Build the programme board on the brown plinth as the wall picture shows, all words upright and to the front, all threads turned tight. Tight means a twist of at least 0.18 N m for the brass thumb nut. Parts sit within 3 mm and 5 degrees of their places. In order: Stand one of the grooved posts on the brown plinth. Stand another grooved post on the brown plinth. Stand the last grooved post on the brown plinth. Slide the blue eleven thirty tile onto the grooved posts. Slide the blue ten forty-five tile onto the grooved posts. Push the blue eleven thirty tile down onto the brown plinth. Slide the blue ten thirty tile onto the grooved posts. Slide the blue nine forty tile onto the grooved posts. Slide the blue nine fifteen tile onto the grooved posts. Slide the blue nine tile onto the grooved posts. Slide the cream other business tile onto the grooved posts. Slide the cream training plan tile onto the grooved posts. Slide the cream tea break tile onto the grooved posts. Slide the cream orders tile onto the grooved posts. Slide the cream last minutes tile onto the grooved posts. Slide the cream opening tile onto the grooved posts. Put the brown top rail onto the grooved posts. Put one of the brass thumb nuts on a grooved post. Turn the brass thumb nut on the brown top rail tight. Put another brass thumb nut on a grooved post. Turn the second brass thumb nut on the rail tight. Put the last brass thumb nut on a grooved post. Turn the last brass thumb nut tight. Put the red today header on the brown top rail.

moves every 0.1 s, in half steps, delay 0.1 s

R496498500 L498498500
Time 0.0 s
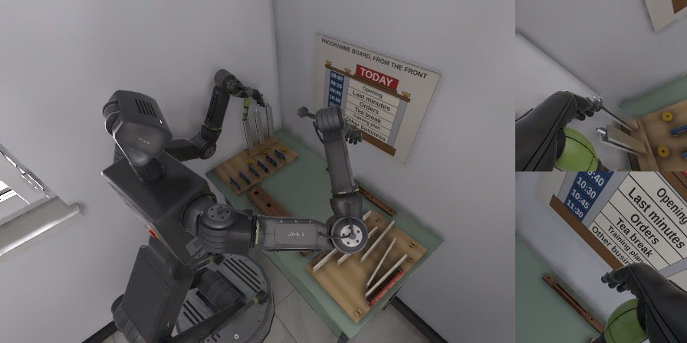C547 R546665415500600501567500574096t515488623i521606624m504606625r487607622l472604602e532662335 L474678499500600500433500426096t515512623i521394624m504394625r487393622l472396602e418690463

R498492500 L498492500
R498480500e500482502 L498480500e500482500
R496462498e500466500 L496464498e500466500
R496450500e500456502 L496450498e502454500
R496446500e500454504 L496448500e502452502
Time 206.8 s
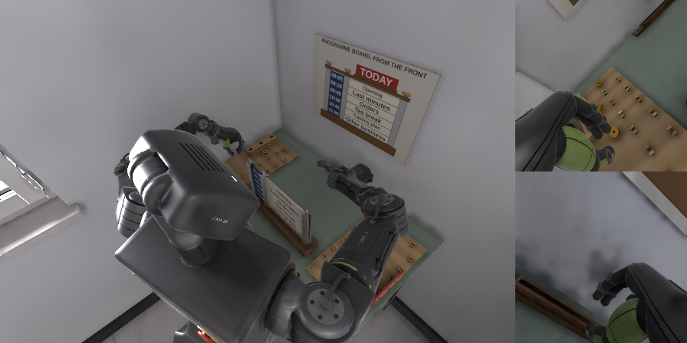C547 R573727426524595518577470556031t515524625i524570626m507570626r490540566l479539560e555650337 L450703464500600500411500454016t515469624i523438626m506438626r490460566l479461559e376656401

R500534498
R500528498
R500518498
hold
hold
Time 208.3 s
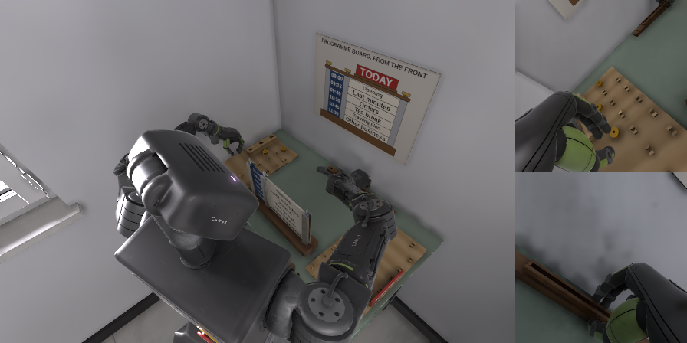C547 R573733427524595518577470556018t515531624i524564625m507564625r490540563l479539557e551655338 L450703464500600500411500454016t515469624i523438626m506438626r490460566l479461559e376656401

Rr500500497
Rr500500497l500500498
Rr500500497l500500498
hold
R500498496r500501497l500501498
R500484496
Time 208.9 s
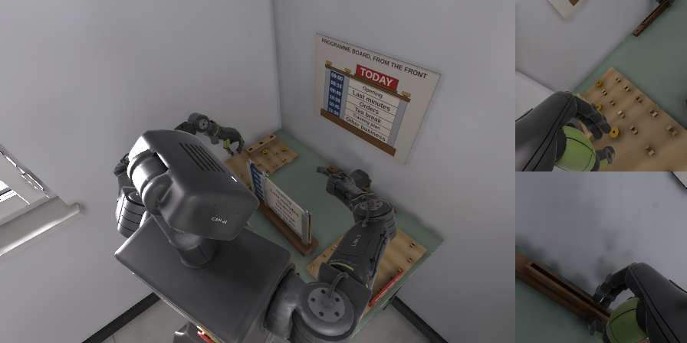C547 R573733427524595518577470556018t515531624i524563625m507564625r490540558l479540553e551655338 L450703464500600500411500454016t515469624i523438626m506438626r490460566l479461559e376656401

R500466496
R499450494r499501499l500501498e522462498
R493440487
R479428470
R465418455r500502499
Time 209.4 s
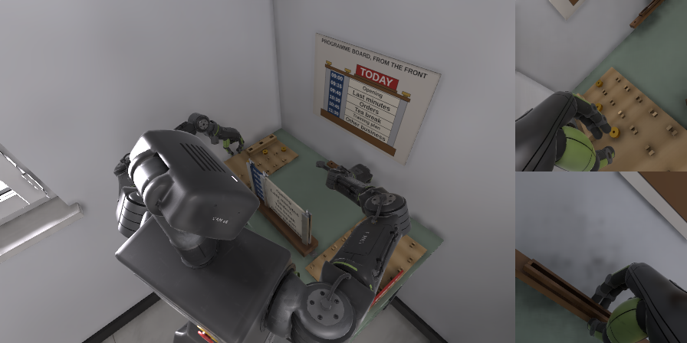C547 R570718423524595518577470556018t515530624i524563625m507563625r490542556l478542551e559645335 L450703464500600499411500454016t515469624i523438626m506438626r490460566l479461559e376656401

R453410446500498502500e542436474
R442404443500492502500e539430468
R441408448500472500500e542434458
R445420455498452500500e545438445 Le504506502
R454438462498442500500e546450433
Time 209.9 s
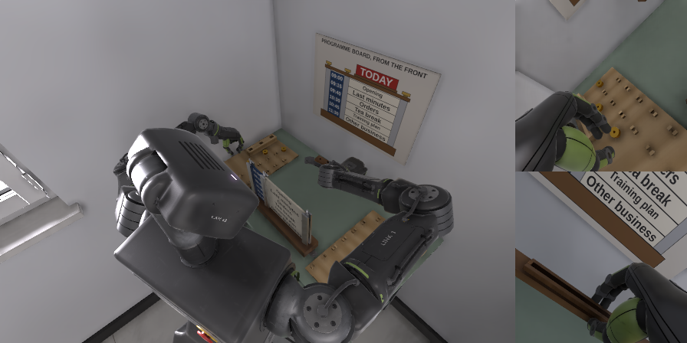C547 R556697411520595522564470570018t515530624i524563625m507563625r490543556l478542551e571628323 L450703464500600499411500454016t515469624i523438626m506438626r490460566l479461559e376656401

R463446470500436500500e539456432
R465454475500434500500e532462437
R466454479500436502500e526462439
R466458479498436502500e517458448
R464458479500436500500e506450461
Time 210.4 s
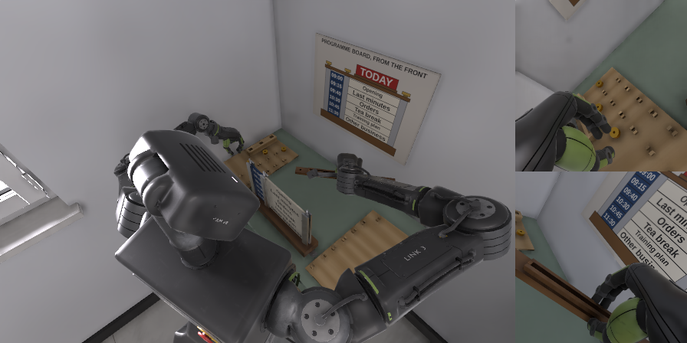C547 R545683404503595530508470595018t515530624i524563625m507563625r490543556l478542551e579616307 L450703464500600499411500454016t515469624i523438626m506438626r490460566l479461559e376656401

R464456481500434500500
R462458482500434500500
R462456486502436502500
R463456488502438502500e433394537
R463454490500438500500e445430536
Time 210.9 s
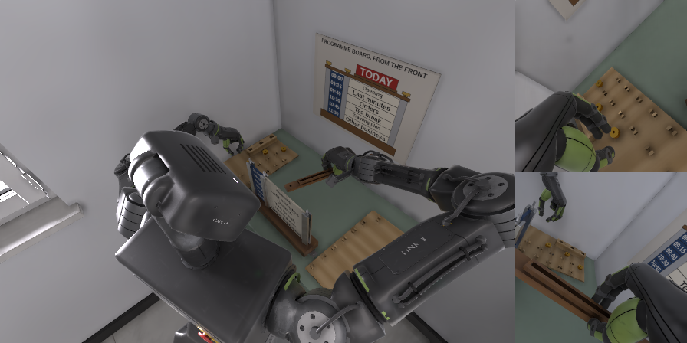C547 R534672400485595527453469582018t515530624i524563625m507563625r490543556l478542551e571593307 L450703464500600500411500454016t515469624i523438626m506438626r490460566l479461559e376656401

R460460484498436500500e465468532
R458464484498436500500e483496528
R458464486500436500500e495518529
R455466488500436500500e497530534
R453466489498438500500e498540540
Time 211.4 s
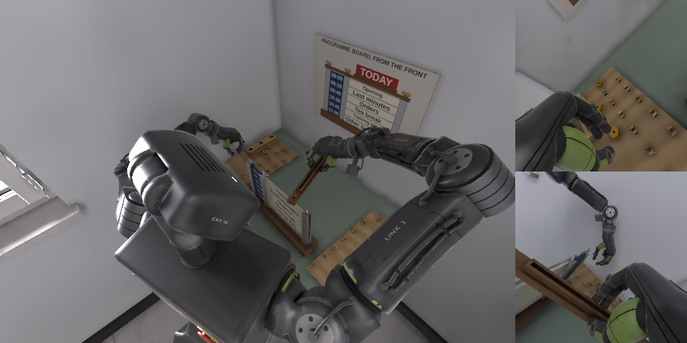C547 R523664397474595515416470546018t515530624i524563625m507563625r490543556l478542551e566592315 L450703464500600500411500454016t515469624i523438626m506438626r490460566l479461559e376656401

R451468491498438500500t501520493e493546549
R451470493500436502500e484548558
R449472493500436502500e464538568
R447476493500436500500e451534571
R441480494500438500500e439536576
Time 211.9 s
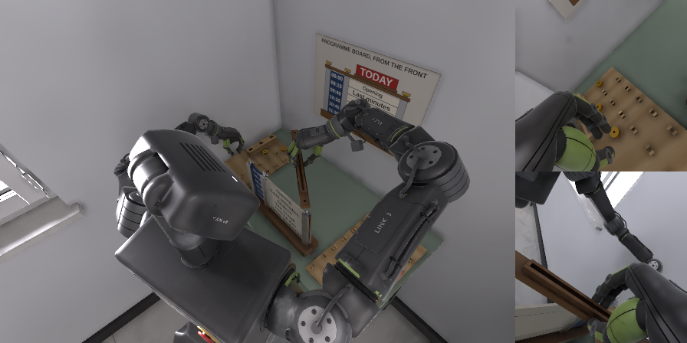C547 R507656395470595496406470485018t514530624i524563625m507563625r490543556l478542551e559602330 L450703464500600500411500454016t515469624i523438626m506438626r490460566l479461559e376656401

R439488496500438500500e427536574
R439504496500444500500e419536572
R441520498498452500500e420544562
R456546498498464500500e438560548
R472564499500474500500e457570534
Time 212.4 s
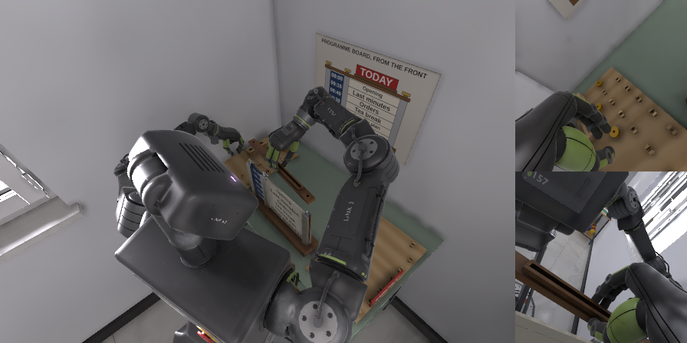C547 R493663395475595483421470446018t514530624i524563625m507563625r490543556l478542551e540613347 L450703464500600500411500454016t515469624i523438626m506438626r490460566l479461559e376656401

R490560497e480562520
R498542496500496500500e491544509
R502520496e496524502
hold
hold
